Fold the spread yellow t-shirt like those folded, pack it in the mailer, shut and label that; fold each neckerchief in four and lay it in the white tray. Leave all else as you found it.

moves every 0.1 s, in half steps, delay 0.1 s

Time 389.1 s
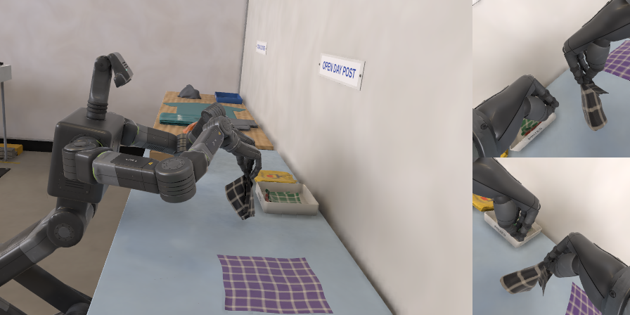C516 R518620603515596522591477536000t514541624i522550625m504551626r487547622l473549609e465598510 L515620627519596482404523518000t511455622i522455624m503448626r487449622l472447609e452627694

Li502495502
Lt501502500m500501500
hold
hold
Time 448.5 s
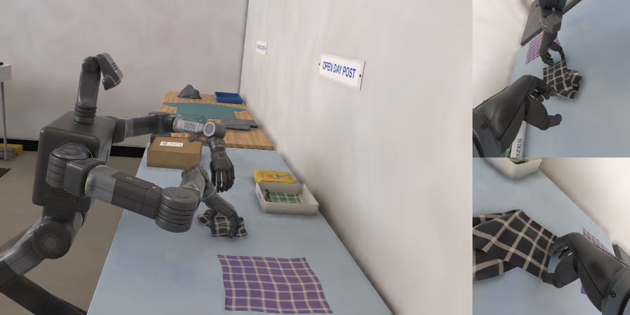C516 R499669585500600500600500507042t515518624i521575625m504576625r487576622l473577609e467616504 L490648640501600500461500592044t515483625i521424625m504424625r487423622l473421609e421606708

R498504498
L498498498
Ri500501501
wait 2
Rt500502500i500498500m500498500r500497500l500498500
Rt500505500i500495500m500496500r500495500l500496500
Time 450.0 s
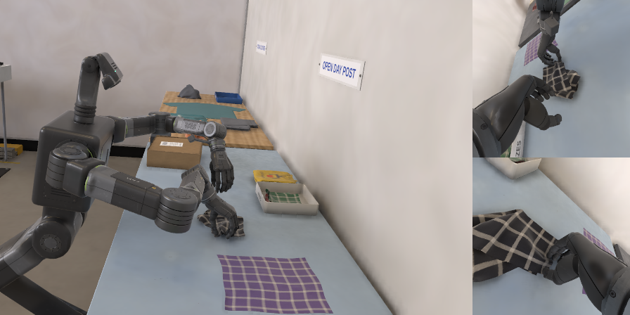C516 R500669585501600500600499506022t515527624i521564625m504566625r487563622l472566610e467617504 L490649639500600500463500593044t515483625i521424625m504424625r487423622l473421609e421606708

Rt500504500i500495500m500496500r500495500l500494500
Rt500504500i500495500m500496500r500494500l500494500
Rt499504500i500495500m500496500r500494500l500494500
Rt499504500i500495500m500496500r500494500l500494500
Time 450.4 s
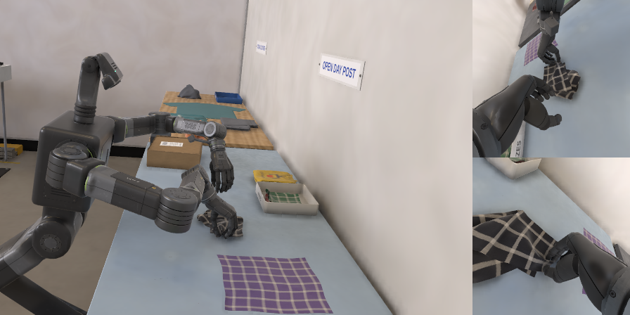C516 R500669585501600500600499506012t516532624i521557625m504560625r487556622l472558610e467617504 L490649639500600500463500593044t515483625i521424625m504424625r487423622l473421609e422606708

Rt500505500i500495500m500496500r500494500l501494500
Rt500505500i500495500m500496500r500494500l501494500
Rt500505500i500495499m500496500
Rt500505500i500495499m500496501
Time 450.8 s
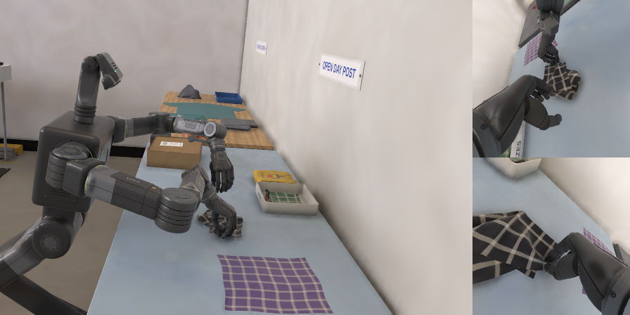C516 R500669585500600500600500506002t515537625i521552626m504555625r487548622l472551610e467617504 L490649639500600500463500593044t515483625i521424625m504424625r487423622l473421609e422606708

Rt500506499i500498499m500495500
Rt500502499m500495500
Rt500503499
Rt501508498i500495498m500499499
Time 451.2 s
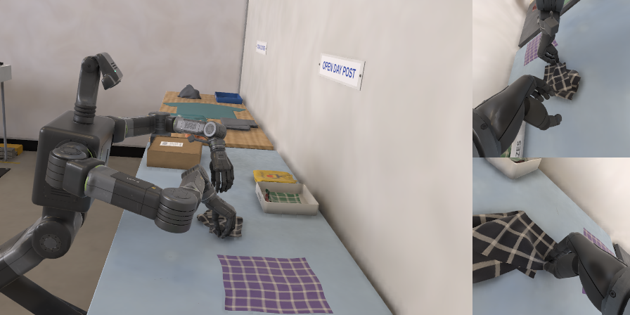C516 R500669585500600500600500506000t515537625i521552626m504550626r487547622l473549610e467617504 L490649639500600500463500593044t515483625i521424625m504424625r487423622l473421609e421606708

Rt501512497i500493498
hold
Rm500499499
Rt502511496i499492497
hold
Rm501499500
Rt502511497
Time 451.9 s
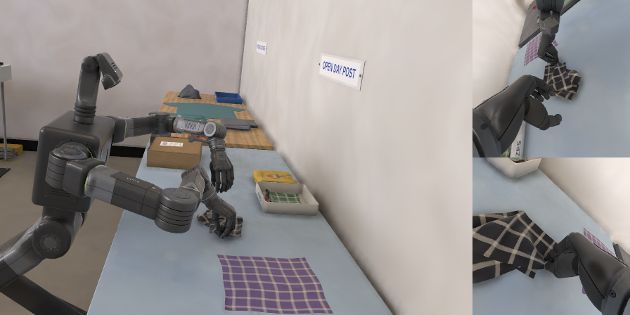C516 R500669585500600500600500506000t514540624i522552626m504549624r487547622l473549610e467617504 L490649639500600500463500593044t515483625i521424625m504424625r487423622l473421609e422606708

Rm500499500
hold
Rt503512496
R500496498500494500500t503517494i498489496m500498499
R502486498500486500500
R508472501500476500500i498488496m501497499
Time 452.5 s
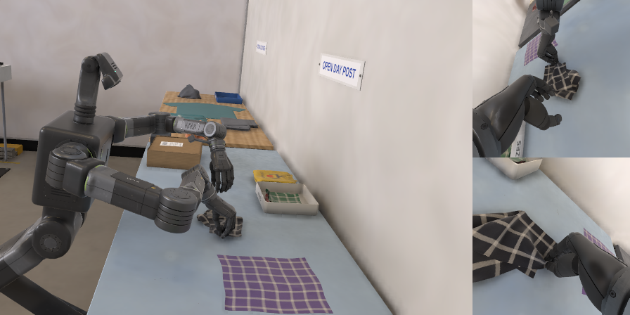C516 R500669585500600500600500509000t513541624i522552626m504549625r487547622l473549610e467617503 L490649639500600500463500593044t515483625i521424625m504424625r487423622l473421609e422606708

R510462501500470500500t504517493i498488495
R512460501500468500500
R514462499500468500500m500496498
R516468499500466500500i498489496
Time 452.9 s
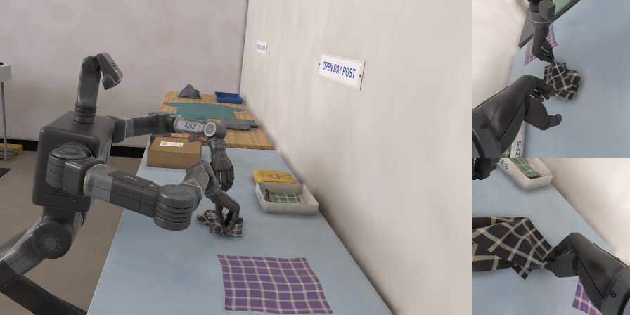C516 R502662585500600500596500528000t513541624i522550626m505548625r487547622l473549610e467613500 L490649639500600500463500593044t515483625i521424625m504424625r487423622l473421609e421606708

R516474499502466500500
R518478500502466500500t504518494
R518480502502466500500e497484488
R520480500500468498500
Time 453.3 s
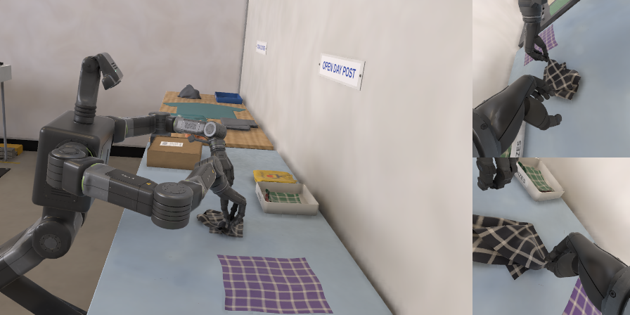C516 R506657586500600500587500550000t513541624i522551626m504548625r487547622l473549610e465611496 L490649639500600500463500593044t515483625i521424625m504424625r487423622l473421609e421606708

R520482500500468498500
R522482500500466500500
R522484502500466500500
R522486502500466500500
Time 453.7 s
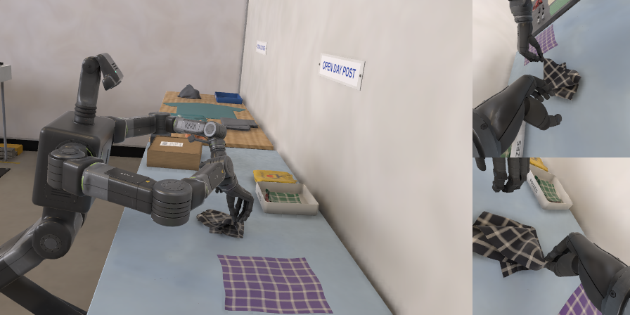C516 R510654586500600500573500568000t512542624i522551626m504549625r487547622l473549610e465608495 L490649639500600500463500593044t515483625i521424625m504424625r487423622l473421609e421606708

R522490502500468500500
R522494500500468500500
R522496500502468500500
R522498500502466498500
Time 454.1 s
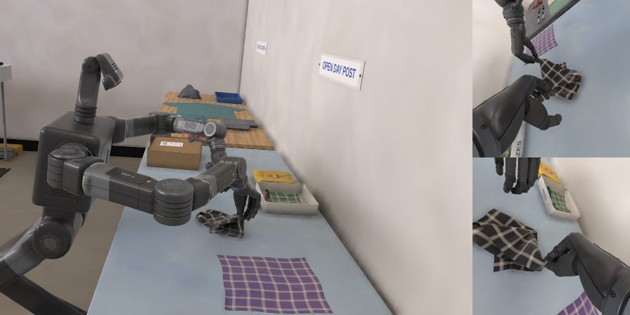C516 R515653587500600500556500583000t512542624i522551626m504549625r487547622l473549610e466608497 L490649639500600500463500593044t515483625i521424625m504424625r487423622l473421609e421606708

R522498500500466498500
R522500500498466500500
R522498502500466500500
R522500502500466500500
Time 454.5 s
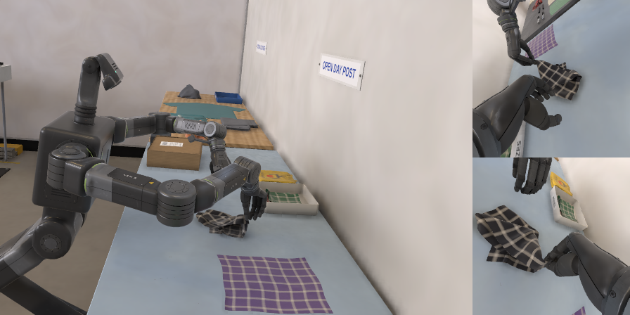C516 R520653587500600500535500594000t512542624i522551626m504549625r487547622l473549610e467611501 L490649639500600500463500593044t515483625i521424625m504424625r487423622l473421609e421606708

R522502502500466498500
R524502500498466498500
R522504502498468500500
R518502502500474500500
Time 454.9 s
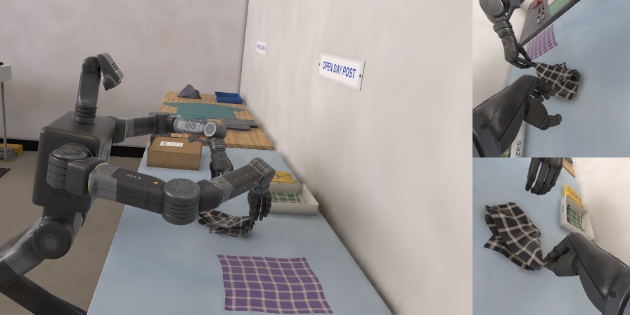C516 R525654588500600500512500599000t512542624i522551626m504549625r487547622l473549610e469613509 L490649639500600500463500593044t515483625i521424625m504424625r487423622l473421609e421606708

R512502501500480500500
hold
R500498498500496498500
hold
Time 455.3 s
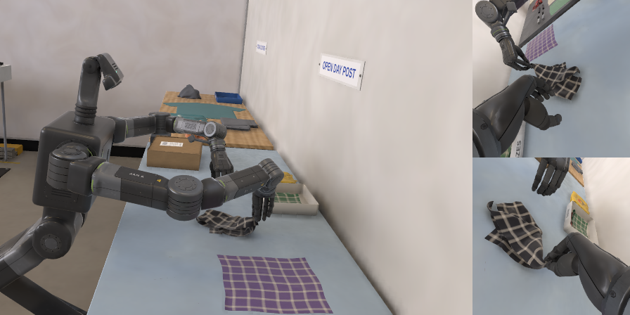C516 R527654589500600500501500600000t512542624i522551626m504549625r487547622l473549610e471613516 L490649639500600500463500593044t515483625i521424625m504424625r487423622l473421609e421606708

hold
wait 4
R498498496
hold
hold
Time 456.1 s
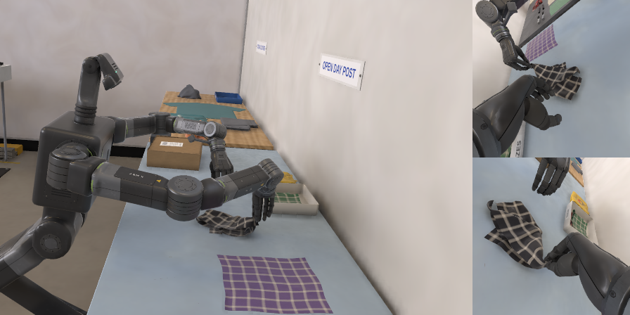C516 R527654588501600500501500600000t512542624i522551626m504549625r487547622l473549610e471613516 L490649639500600500463500593044t515483625i521424625m504424625r487423622l473421609e421606708

hold
hold
L496498480500502500500t500498500i500501500m500501500r500502500l500502500e508494495
L491500459500508500500t500494500i500506500m500505500r500506500l500505500e519494488
L487504437498514500500i500510500l500505500e530500478
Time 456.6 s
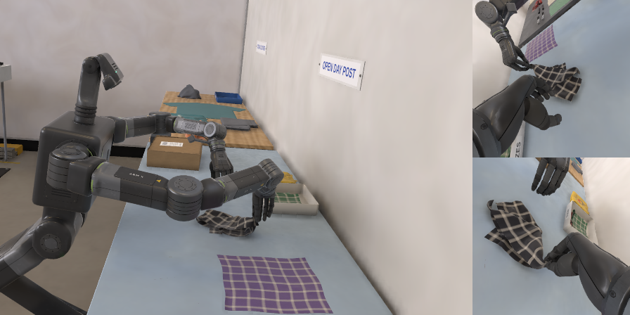C516 R527654588501600500501500600000t512542624i522551626m504549625r487547622l473549610e471613515 L490649637500600500464500593042t515482625i521425625m504424625r487424622l473422609e422606708

L486508425498516500500t500495500i500504500m500505500r500506500l500505500e539506471
L487512417498516500500t500495500i500504500m500505500r500505500l500505500
L489514417500516500500t500499500i500501500m500501500l500504500
L493516417498518498500t500495499i500504500m500501500
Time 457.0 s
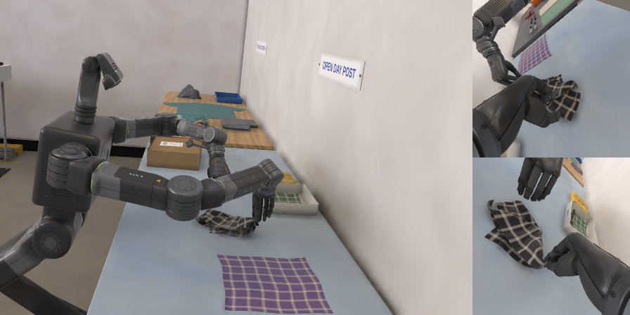C516 R527654588501600500501500600000t512542624i522551626m504549625r487547622l473549610e470613516 L488651623500600499475501597028t515475625i521432625m504431625r487432622l472429609e429606703

L499518420498516498500t500498500i500501500m500502500l500501500
L503522422498512500500t500495499i500502500e546510450
L503526422500510500500t500501500i500499500e547508446
L505530422500508500500t500501500m500501500e543512445
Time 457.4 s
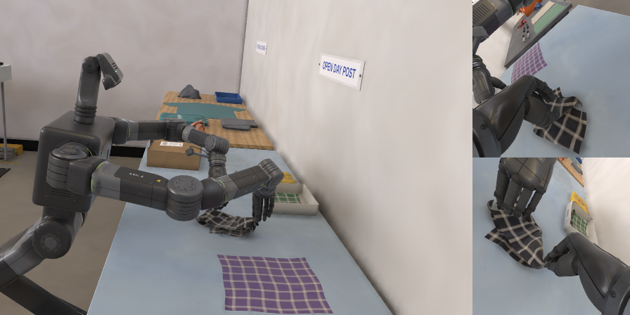C516 R527654588501600500501500600000t512542624i522551626m504549625r487547622l473549610e470613516 L488655607500600498485502599022t515471624i521435625m504433625r487433622l472431609e438609694

L504534426500508498500i500499500
L505530440
L502522458500504500500
L500510480
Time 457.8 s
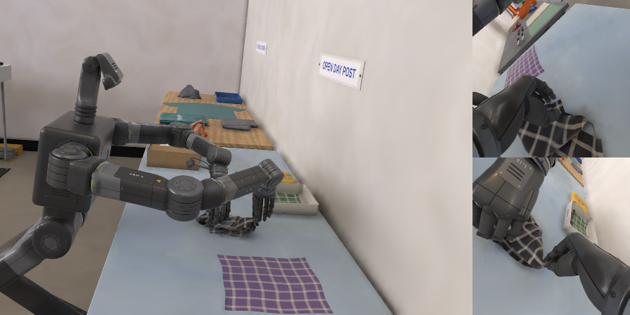C516 R527654588501600500501500600000t512542624i522551626m504549625r487547622l473549610e470613516 L490662593500600498489502599024t515472624i521433625m504434625r487433622l472431609e446612683

hold
hold
hold
hold
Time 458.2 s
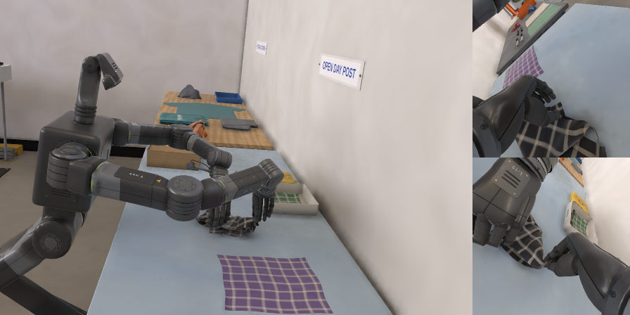C516 R527654588501600500501500600000t512542624i522551626m504549625r487547622l473549610e470613515 L490663592500600498490502599024t515472624i521433625m504434625r487433622l472431609e448613681

L499504494490500497500
L499510488480500496500
L499516486476500498500
L499514486480500498500
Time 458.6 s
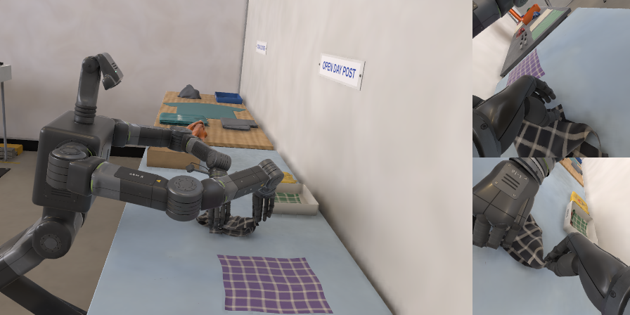C516 R527654588501600500501500600000t512542624i522551626m504549625r487547622l473549610e470613515 L490664590502599490490510599024t515472624i521433625m504434625r487433622l472431609e446616682

L499520490488500499500
L499522494
L492516495
L486506495
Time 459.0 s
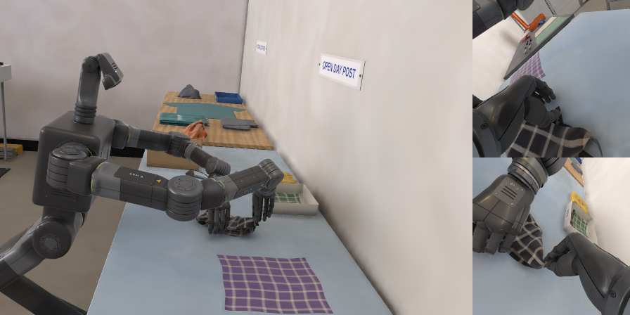C516 R527654588501600500501500600000t512542624i522551626m504549625r487547622l473549610e470613515 L490668588502598482490518598024t515472624i521433625m504434625r487433622l472431609e445622683

L478504496e497498506
L472504494e497494508
L468502493
L468502493t502502501
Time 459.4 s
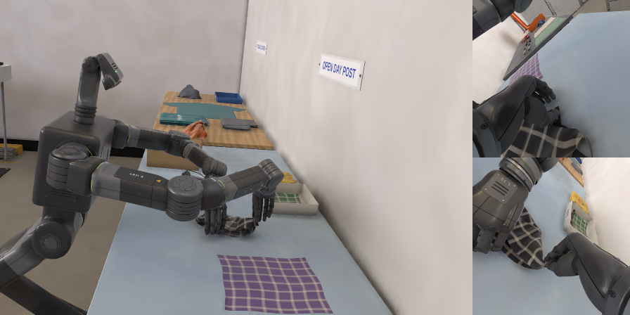C516 R527654588501600500501500600000t512542624i522551626m504549625r487547622l473549610e470613516 L487668587502598483490518598023t514471624i521433625m504434625r487433622l472431609e444621684

L472502494t502503501
L476500494
L484488499t503503501
R498498500 L490476501t503503501
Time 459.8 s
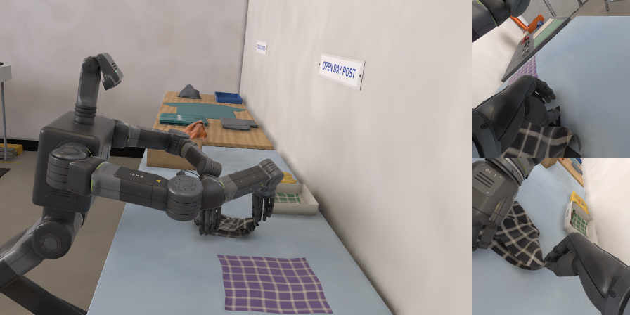C516 R527654588501600500501500600000t512542624i522551626m504549625r487547622l473549610e470613516 L482668586502598483490517598023t514472624i521433625m504434625r487433622l472431609e444620685

L496474502
Lt499499500
L498496500
hold
